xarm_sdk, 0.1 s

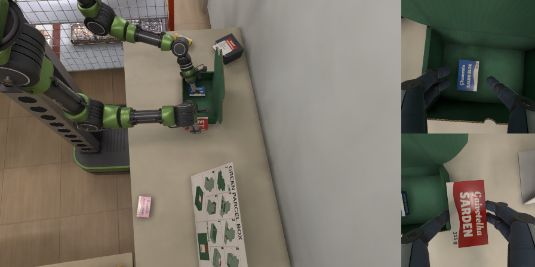R 545 -182 945, 27 -9 -96, -1 -100 9, 53, tips 0 -36 145, 12 35 147, -12 34 146. L 566 42 892, 38 0 -93, -1 -100 0, 63, tips 0 40 146, 12 -39 147, -12 -39 147. Base. Camera 446 -613 2103, 10 31 -95, 100 -5 8
right.set_servo_cartesian([545.2, -182.3, 945.2, 174.5, -15.6, 0.9])
right.set_gripper_position(360)
right.move_thumb(0.0, -36.0, 145.4)
right.move_index(11.5, 34.7, 146.5)
right.move_middle(-11.5, 34.2, 146.4)
left.set_servo_cartesian([566.2, 41.8, 891.8, -180.0, -22.2, -0.5])
left.set_gripper_position(422)
left.move_thumb(0.0, 40.3, 145.5)
left.move_index(11.5, -39.4, 146.8)
left.move_middle(-11.5, -39.2, 146.8)
base.move(0.0, 0.0, 0.0)

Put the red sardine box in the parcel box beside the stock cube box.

right.set_servo_cartesian([551.8, -120.0, 943.5, 175.2, -15.5, 0.8])
right.set_gripper_position(260)
right.move_thumb(0.0, -27.1, 144.3)
right.move_index(11.5, 27.7, 145.5)
right.move_middle(-11.5, 27.2, 145.3)
left.set_servo_cartesian([555.0, 76.7, 932.1, -178.8, -22.4, -2.9])
left.set_gripper_position(467)
left.move_thumb(0.0, 43.5, 145.5)
left.move_index(11.5, -41.9, 146.8)
left.move_middle(-11.5, -42.4, 146.7)
